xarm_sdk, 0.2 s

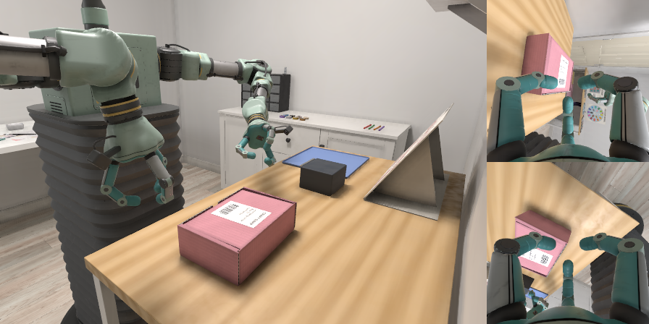R 458 -176 160, 14 15 -98, -99 7 -13, 40, tips 0 -28 132, 24 14 132, -24 14 133. L 470 165 155, 60 -73 -33, 50 2 87, 34, tips 0 25 133, 22 -13 132, -21 -12 133. Base. Camera 862 -453 396, -56 76 -33, 80 60 1
right.set_servo_cartesian([457.8, -176.1, 160.3, -172.6, 9.0, -92.7])
right.set_gripper_position(241)
right.move_thumb(0.0, -28.4, 132.4)
right.move_index(24.3, 13.9, 132.3)
right.move_middle(-24.1, 14.2, 132.7)
left.set_servo_cartesian([470.2, 164.5, 155.5, 110.9, 22.1, 47.6])
left.set_gripper_position(203)
left.move_thumb(0.0, 25.0, 132.7)
left.move_index(22.0, -12.5, 132.4)
left.move_middle(-21.3, -12.4, 132.5)
base.move(0.0, 0.0, 0.0)

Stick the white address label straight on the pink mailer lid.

right.set_servo_cartesian([456.9, -179.2, 160.8, -172.7, 8.9, -93.0])
right.set_gripper_position(242)
right.move_thumb(0.0, -28.3, 132.4)
right.move_index(24.4, 13.9, 132.1)
right.move_middle(-24.0, 14.1, 132.8)
left.set_servo_cartesian([470.4, 164.2, 155.3, 110.9, 22.1, 47.6])
left.set_gripper_position(202)
left.move_index(22.0, -12.6, 132.3)
left.move_middle(-21.4, -12.4, 132.5)
base.move(0.0, -0.1, 0.0)
